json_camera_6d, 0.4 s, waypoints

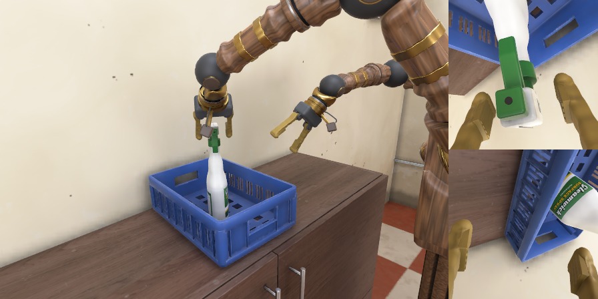R 188 -25 860, -63 76 16, -65 -40 -65, 100. L -28 -47 743, -2 53 85, -99 8 -7, 63. Camera 438, -5 -95 -30
{"right": {"position": [0.188, -0.025, 0.860], "rotation": [0.432, 0.511, -0.743, -0.649, -0.397, -0.650], "gripper": 0.100}, "left": {"position": [-0.028, -0.047, 0.743], "rotation": [0.103, 0.845, -0.525, -0.994, 0.077, -0.072], "gripper": 0.063}}

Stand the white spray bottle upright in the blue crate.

{"right": {"position": [0.188, -0.025, 0.860], "rotation": [0.432, 0.511, -0.743, -0.649, -0.396, -0.650], "gripper": 0.100}, "left": {"position": [-0.024, -0.071, 0.702], "rotation": [0.104, 0.845, -0.525, -0.994, 0.078, -0.071], "gripper": 0.100}}
